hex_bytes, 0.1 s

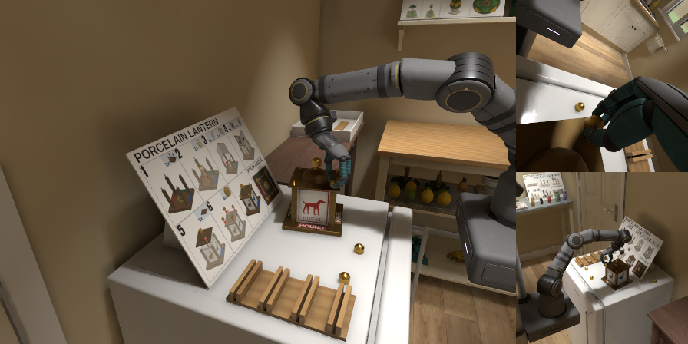R 171 322 678, 0 100 0, 48 0 -88, 14, tips 13 25 104, 17 53 105, 3 51 105. Base. Camera 459, -1 40 92, 100 3 0

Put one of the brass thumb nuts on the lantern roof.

800800800800800800FFA800800800800800800800800800800800800
